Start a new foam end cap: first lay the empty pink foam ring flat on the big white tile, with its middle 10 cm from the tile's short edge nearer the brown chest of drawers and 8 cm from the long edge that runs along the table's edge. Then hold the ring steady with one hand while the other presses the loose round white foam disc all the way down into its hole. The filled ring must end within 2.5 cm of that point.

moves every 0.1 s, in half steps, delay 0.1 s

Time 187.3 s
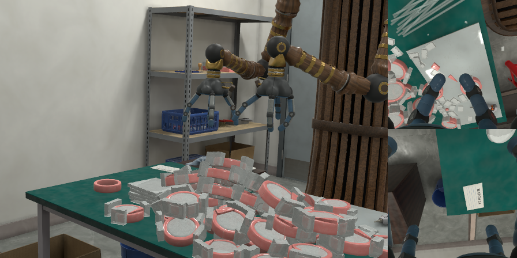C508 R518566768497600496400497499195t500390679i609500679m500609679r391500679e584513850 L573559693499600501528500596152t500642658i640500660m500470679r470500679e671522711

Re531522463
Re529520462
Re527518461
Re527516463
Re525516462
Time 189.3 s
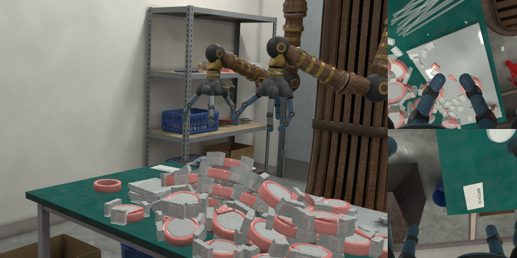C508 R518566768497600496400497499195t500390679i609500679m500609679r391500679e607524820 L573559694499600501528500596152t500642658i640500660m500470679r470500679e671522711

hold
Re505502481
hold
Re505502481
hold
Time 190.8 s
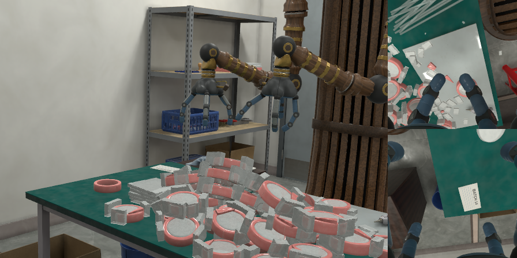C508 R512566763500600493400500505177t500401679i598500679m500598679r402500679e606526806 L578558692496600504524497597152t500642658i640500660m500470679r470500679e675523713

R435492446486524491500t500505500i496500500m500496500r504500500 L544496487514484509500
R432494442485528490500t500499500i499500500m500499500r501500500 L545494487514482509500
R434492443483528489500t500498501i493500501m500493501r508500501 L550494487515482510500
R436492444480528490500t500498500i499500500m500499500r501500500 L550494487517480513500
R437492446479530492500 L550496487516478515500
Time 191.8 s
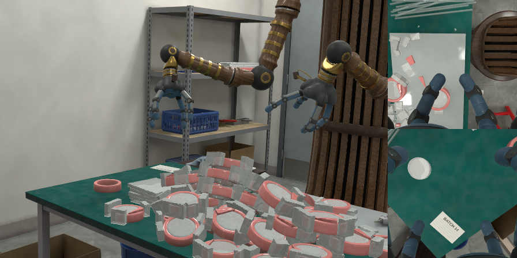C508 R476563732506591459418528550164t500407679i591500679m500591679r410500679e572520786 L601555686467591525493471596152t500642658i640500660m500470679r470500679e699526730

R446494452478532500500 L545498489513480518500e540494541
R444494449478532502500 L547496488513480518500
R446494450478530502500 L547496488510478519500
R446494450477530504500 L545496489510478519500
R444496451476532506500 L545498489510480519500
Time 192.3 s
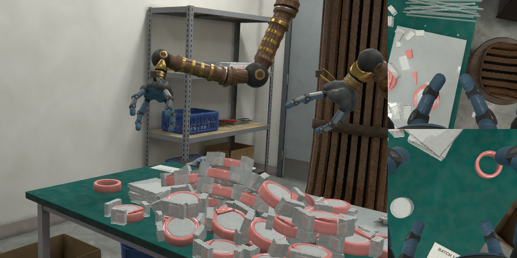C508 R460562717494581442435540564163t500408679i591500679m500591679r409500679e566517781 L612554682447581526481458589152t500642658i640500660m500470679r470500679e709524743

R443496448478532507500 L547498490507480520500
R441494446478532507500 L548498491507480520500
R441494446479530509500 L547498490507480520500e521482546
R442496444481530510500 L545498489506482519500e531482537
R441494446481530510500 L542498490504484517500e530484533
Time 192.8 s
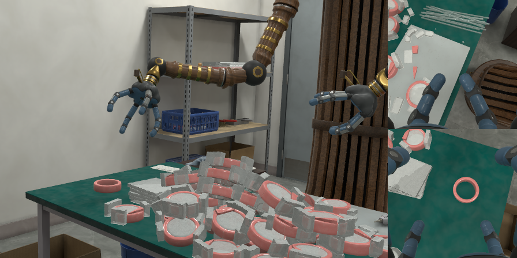C508 R442560702473568432453552571163t500408679i591500679m500591679r409500679e563515777 L623553679429567520473448581152t500642658i640500660m500470679r470500679e716519758

R443494446483526511500 L541498492503486516500e525484531
R448494450485524511500 L540498491501486513500e529484526
R454494457489520511500 L537496493501486513500e528484521
R460496464492516510500 L533496493502488511500e519488518
R467496468493514508500 L533498493501490509500e516490515
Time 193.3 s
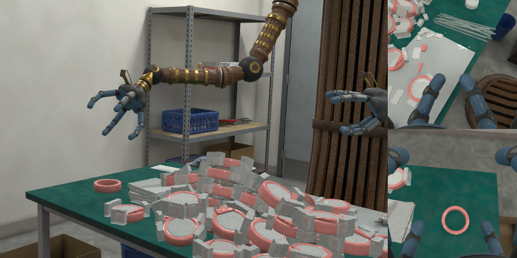C508 R426559688454556431464559573163t500408679i591500679m500591679r409500679e558511769 L633552676418557512470442576152t500642658i640500660m500470679r470500679e724514766

R478496479496510505500 L524500494500494506500e514492509
R492498493 L513500499500498504500
R500498500499502502500
hold
hold
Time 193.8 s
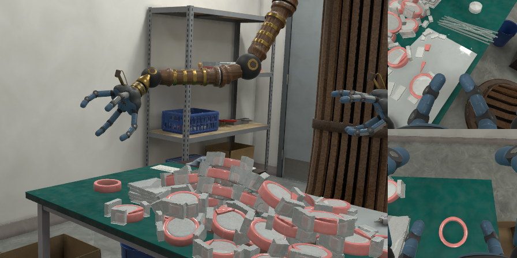C508 R421559684448553433467560573163t500408679i591500679m500591679r409500679e556508766 L637552675416553509470440574152t500642658i640500660m500470679r470500679e727513769

hold
hold
R504496501
R506494502
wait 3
R502502501 L502502501
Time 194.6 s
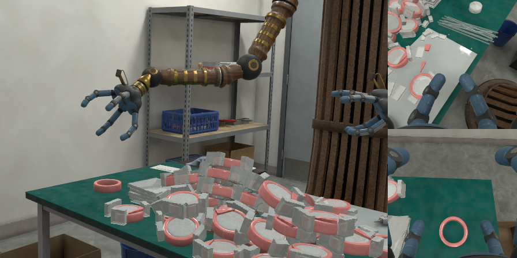C508 R422558684448553433467560573163t500408679i591500679m500591679r409500679e556508766 L637552675416553509470440574152t500642658i640500660m500470679r470500679e727513769

R502512501e495512502 L502512501e501514498
R502524501e495528502 L502526501e501530498
R502538501e498538499 L502538501e498540499
R503546499e496538499 L502548501e498542499
R502546501e496538499 L502548501e499542497
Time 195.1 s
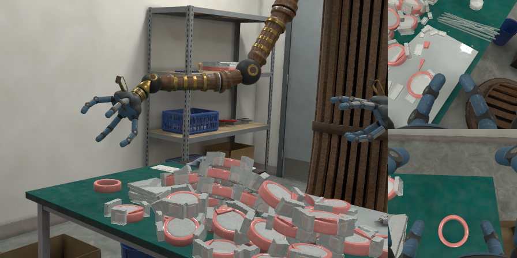C508 R422566684448553433467560573163t500408679i591500679m500591679r409500679e556513766 L637559675416553509470440574152t500642658i640500660m500470679r470500679e727518769

R502538501e498538499 L502542501e499542497
R502534501e498538499 L502538501e498542499
R504538501e498538499 L504542501e498542499
R504540501e499538497 L504542501e501540498
R502538501e497538497 L502538501e501540498
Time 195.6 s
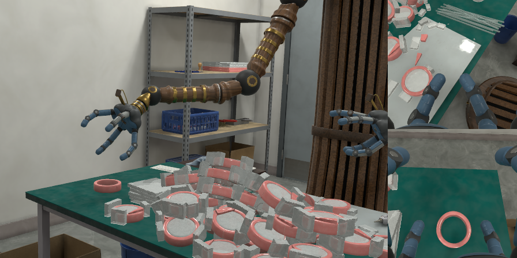C508 R422578684448553433467560573163t500408679i591500679m500591679r409500679e556524767 L637571675416553509470440574152t500642658i640500660m500470679r470500679e726529769

R502536501e496538499 L502536501e499542497
R502534501e498538499 L502536501e498542499
R502534501e498538499 L502538501e499542497
R502532501e499538497 L502536501e501542498
R502524501e499538497 L502526501e501540498
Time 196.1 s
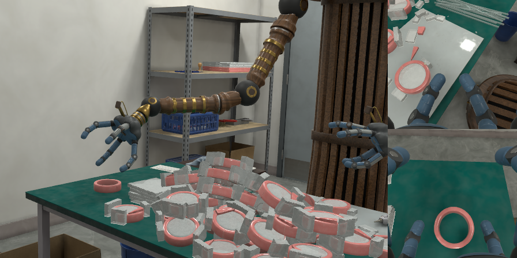C508 R422589684448553433467560573163t500408679i591500679m500591679r409500679e556538767 L637583675416553509470440574152t500642658i640500660m500470679r470500679e727542769

R502510501e498522499 Le498524499
hold
L502500501
hold
hold
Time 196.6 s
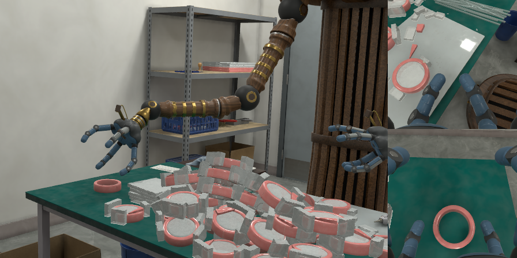C508 R422591684448553433467560573163t500408679i591500679m500591679r409500679e556541767 L637584675416553509470440574152t500642658i640500660m500470679r470500679e727545769

R496512499
R493526497
R494536498
R499542502
R503540503
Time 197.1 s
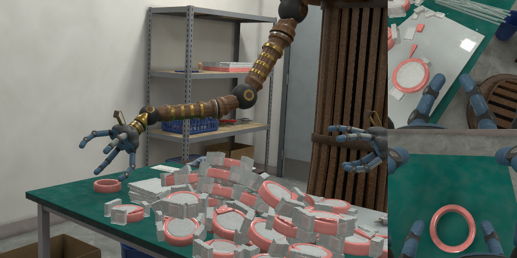C508 R420599684448553433467560573163t500408679i591500679m500591679r409500679e553539766 L636584675416553509470440574152t500642658i640500660m500470679r470500679e726545769

R503534503
R504528501
R504522501
R501510503
R501502503
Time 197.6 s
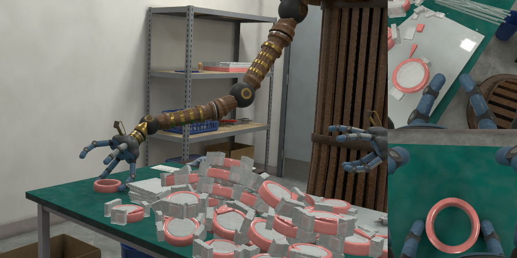C508 R421606684448553433467560573163t500408679i591500679m500591679r409500679e551538766 L636584675416553509470440574152t500642658i640500660m500470679r470500679e726545769

hold
hold
Rt500503500i498500500m500498500r502500500
R504500500t500509500i492500500m500493500r508500500
Rt500512500i489500500m500489500r511500500
R502502501t500510500i489500500m500489500r511500500
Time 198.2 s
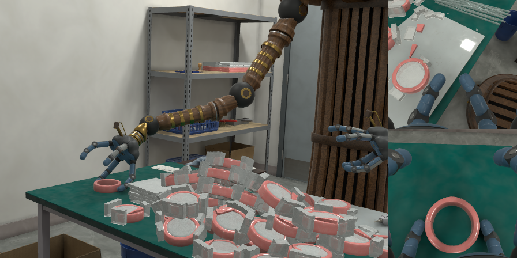C508 R421606684448553433467560573154t500414679i587500679m500588679r413500679e550537766 L636584675416553509470440574152t500642658i640500660m500470679r470500679e726545769

Rt500506500i489500500m500489500r511500500
R502500501t500503500i496500500m500501500r499500500
R502498501t500504500i495500500
R502496501t500494500i499500500m498498500r502502500
R503486503t500497500i493500500m499491500r509501500
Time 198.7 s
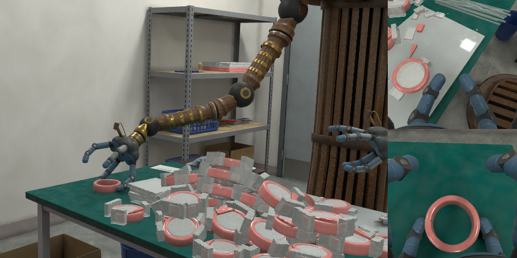C508 R421607684448553433467560573140t500423679i576500679m501582679r418499679e550537766 L636584675416553509470440574152t500642658i640500660m500470679r470500679e726545769

R505474504t500502500i488500499m499484499r516501499
R507464505t500508500i485500499m499482499r518501499
R506460507
R506460507t500504500
R505466504t500501500i511500501m496500501r500504501
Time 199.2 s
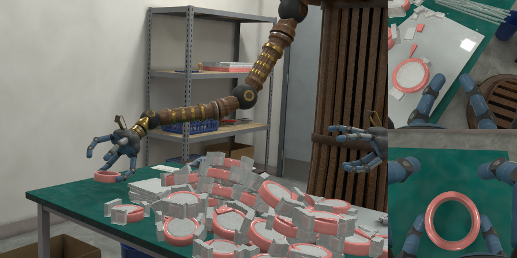C508 R422599686448553433467560573127t500426679i561500678m505573678r428495679e554540767 L637584675416553509470440574152t500642658i640500660m500470679r470500679e726545769

R504478501i513500501m495501501r498505501
Rm494501500r498506500
Rm494499500r500506500
Rr502506500
Rm496497500r503505500
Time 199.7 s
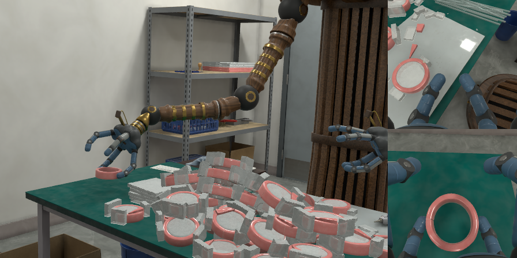C508 R422596686448553433467560573130t500427679i573500679m501576679r423499679e555541767 L636584675416553509470440574152t500642658i640500660m500470679r470500679e726545769

hold
R506496502m496495500r505504500
R523490507500498500500m497495499r506503499
R544484513500494500500m497494499
R564478518500490500500r507503499
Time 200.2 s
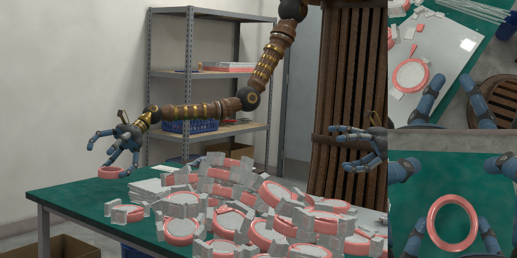C508 R425595687449553432466560572130t500427679i574500679m499576679r424501679e557542768 L636584675416553509470440574152t500642658i640500660m500470679r470500679e726545769

R578474521500488500500m497494500
R588472522500486500500m497494500r506503500
R596472523500484500500r506502500
R601472521500482500500m497494500r506502500
R604472520500480500500m498494500r506502500
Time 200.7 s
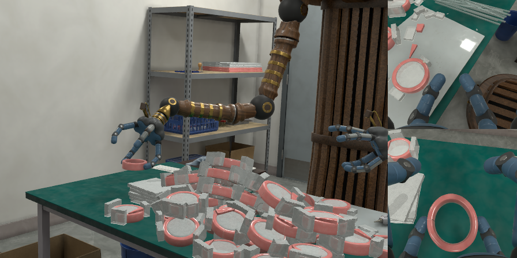C508 R448588692457554427458559569129t500427679i574500679m499575679r426500679e574551779 L637584675416553509470440574152t500642658i640500660m500470679r470500679e726545769

R604474518498478499500m498494500
R605478516498478499500m498494500r506503500
R606480514501478498500
R607482511501478498500
R606484508500476500500
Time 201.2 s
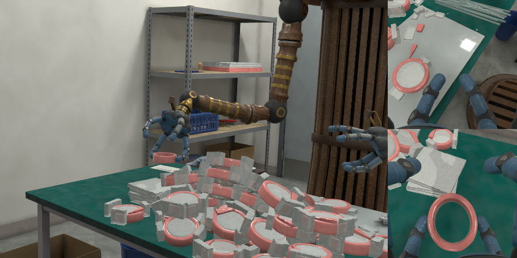C508 R480582697473555421445559560127t500427679i574500679m500573679r427500679e593557795 L637584675416553509470440574152t500642658i640500660m500470679r470500679e726545769

R607486506500476500500r504503500
R608488502501476498500
R609492501499476497500
R608494498499476497500m498496500
R608496496501476498500m498497500r503502500
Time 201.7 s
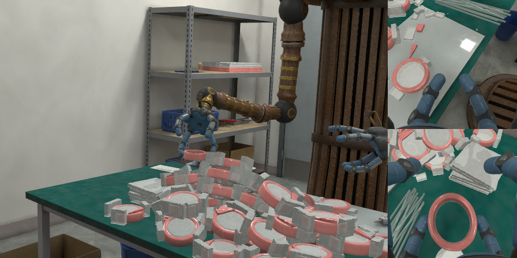C508 R506579698488555418435559549126t500427679i574500679m500572679r428500679e603558805 L637584675416553509470440574152t500642658i640500660m500470679r470500679e726545768

R608498492500476500500
R609502490500476500500r502502500
R607504487501478498500
R608506485501478498500m498498500
R606508486500478500500
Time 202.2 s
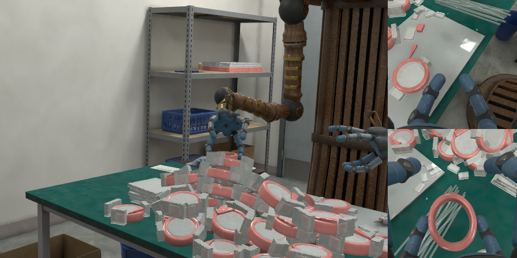C508 R536580695505556418427558535126t500427679i574500679m500572679r428501679e612557816 L637584675416553509470440574152t500642658i640500660m500470679r470500679e726545768

R606508485500478500500r501501500
R605512482501480498500m498499500
R604514479501482498500
R602516479500482500500m499499500r501501500
R601522476500482500500m499499500
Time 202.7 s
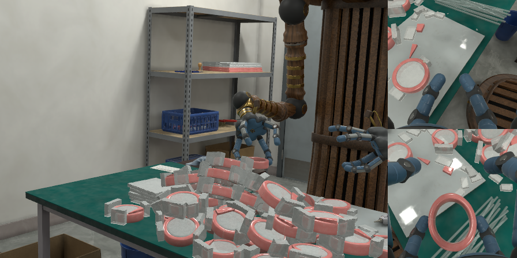C508 R565583689520557420421558522127t500427679i574500679m499573679r427500679e617555824 L637584675416553509470440574152t500642658i640500660m500470679r470500679e726545768

R597528470500484500500m499500500
R590532466500486500500r500501500
R575538464501488498500
R561542463501492498500m500499500
R549544467
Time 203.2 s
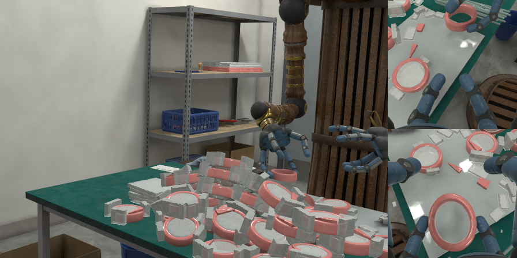C508 R590592680530558424419558512127t500427679i574500679m499573679r427501679e618555825 L637584675416553509470440574152t500642658i640500660m500470679r470500679e726545768

R540542472m501500500
R530540482
R521536489r501500500
R510532495
R503526499
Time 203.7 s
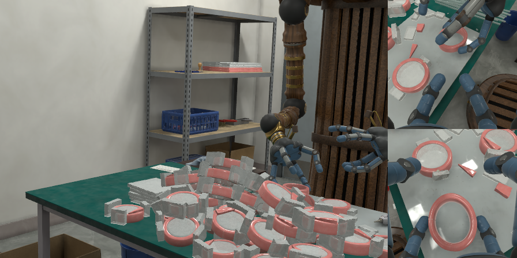C508 R599604674531558424419558511127t500427679i574500679m500573679r427501679e617555823 L637584675416553509470440574152t500642658i640500660m500470679r470500679e726545768

R500514500m499500500r500500499
hold
hold
hold
Rr500500501
R499500502
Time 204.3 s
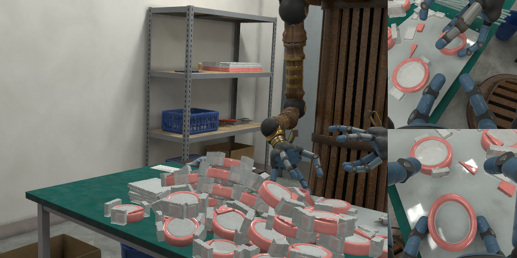C508 R599606674531558424419558511128t500427679i574500679m500574679r426500678e617556823 L637584675416553509470440574152t500642658i640500660m500470679r470500679e726545768

Rr501500501
R497500501
hold
hold
R501498503
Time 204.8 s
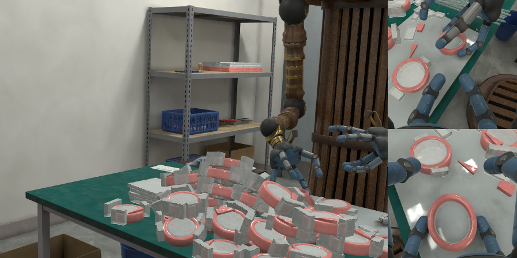C508 R598607674531558424419558511128t500427679i574500679m500574679r426500679e617556822 L637584675416553509470440574152t500642658i640500660m500470679r470500679e726545768

Rt500494500i505500500m500505500r496500500
R501496503t500489500i511500500m500513500r488500500
R501494503t500485500i516500500m500519500r482500500
R499492502m500513500r487500500
R500492500
R500494500r497501499
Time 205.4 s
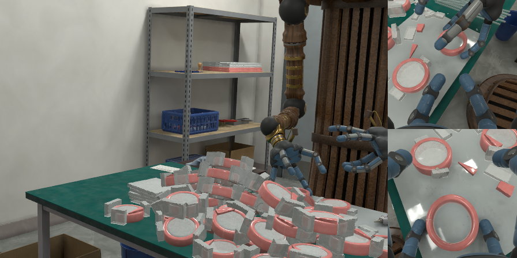C508 R598605674531558424419558511157t500412679i589500679m500588679r411499680e617556823 L637584675416553509470440574152t500642658i640500660m500470679r470500679e726545768

R502486501m499503499r498501499
R502470501m500501500r500500499
R497454501m500499500
R489440502500502500500r501500500
R470438510500508500500
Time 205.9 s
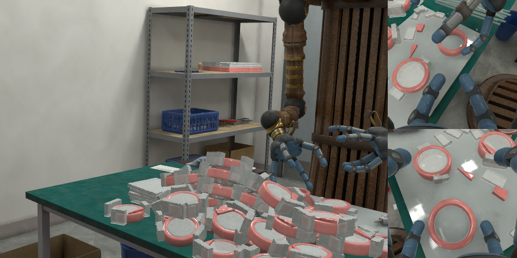C508 R598597674530558424419558512160t500411679i590500679m500591679r410500678e617556823 L637584675416553509470440574152t500642658i640500660m500470679r470500679e726545768

R446444524500514500500e503498514
R427454534498516499500e506496517
R414466542500520500500e511494517
R406478546500524500500
R406488546500524500500
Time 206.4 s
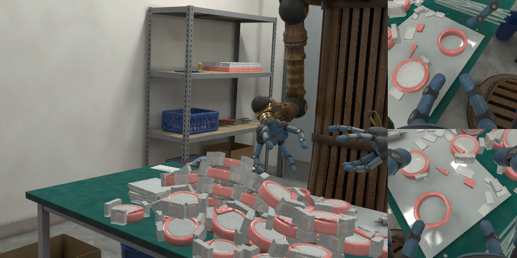C508 R576584683517558420423558526160t500411679i590500679m500590679r410500679e620554827 L637584675416553509470440574152t500642658i640500660m500470679r470500679e726545768

R406492546500524500500
R404494545499526502500
R404498545499528502500
R405502547502528501500
R407506548502526501500
